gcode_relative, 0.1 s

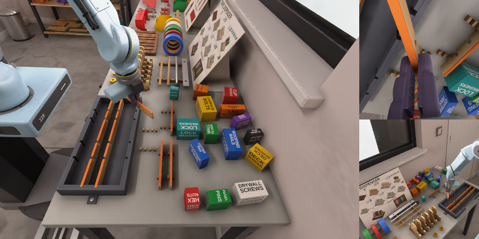R 521 -46 108, 10 8 -99, 70 70 13, 5. Base. Camera 630 -509 510, 5 69 -73, 100 -2 6

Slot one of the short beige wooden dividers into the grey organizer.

G91 G1 X-18.7 Y-3.8 Z-0.1 A1.0 B-0.8 C8.9 S0.0
